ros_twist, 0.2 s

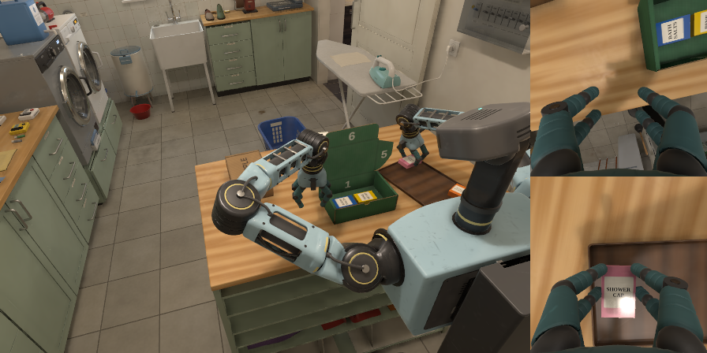R 630 -311 949, 7 -34 -94, -98 -20 0, 30, tips 18 -22 131, 19 24 131, -19 30 131, -19 -30 130. L 420 201 1051, 10 -3 -99, -26 -97 0, 50, tips 19 33 131, 19 -34 131, -19 -34 131, -19 32 131. Base. Camera -305 473 1756, 78 -14 -62, -24 -97 -8

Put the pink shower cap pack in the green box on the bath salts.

right_twist: {linear: {x: -0.073, y: 0.069, z: 0.063}, angular: {x: -0.01, y: -0.01, z: 1.24}}
right_gripper: {position: 0.015}
right_thumb: {thumb_x: 0.000, thumb_y: 0.000, thumb_z: 0.000}
right_index: {index_x: 0.000, index_y: 0.000, index_z: 0.000}
right_middle: {middle_x: 0.000, middle_y: 0.000, middle_z: 0.000}
right_ring: {ring_x: 0.000, ring_y: 0.000, ring_z: 0.000}
left_twist: {linear: {x: -0.002, y: 0.000, z: 0.001}, angular: {x: 0.00, y: 0.00, z: 0.00}}
left_gripper: {position: 0.051}
left_thumb: {thumb_x: 0.000, thumb_y: 0.000, thumb_z: 0.000}
left_index: {index_x: 0.000, index_y: 0.000, index_z: 0.000}
left_middle: {middle_x: 0.000, middle_y: 0.000, middle_z: 0.000}
left_ring: {ring_x: 0.000, ring_y: 0.000, ring_z: 0.000}
cmd_vel: {linear: {x: 0.000, y: 0.000}, angular: {z: 0.00}}
